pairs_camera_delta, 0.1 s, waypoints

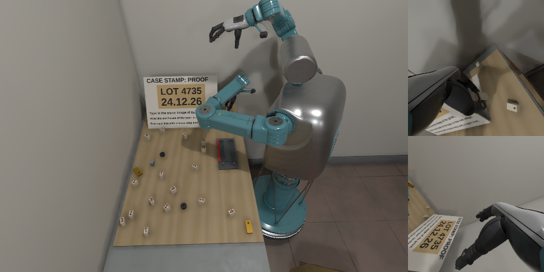R 89 -408 953, -28 37 89, -96 -17 -23, 96, tips 15 -12 123, 21 106 124, 4 106 125. L 140 -171 1290, -14 83 53, 34 55 -76, 11, tips 15 -28 124, 16 -63 125, 7 -44 66. Base. Camera 925, -1 -70 -72

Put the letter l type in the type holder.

R: position x=+0 y=+0 z=+1 rotation rx=+0.0 ry=+0.2 rz=-0.1 | L: position x=-1 y=+46 z=-44 rotation rx=-3.3 ry=-5.1 rz=-7.6 grip=-11 thumb thumb_x=+1 thumb_y=-6 thumb_z=-2 index index_x=+1 index_y=+6 index_z=-2 middle middle_x=+0 middle_y=+0 middle_z=+0 | base forward=+0 left=-1 turn_left=+0.0
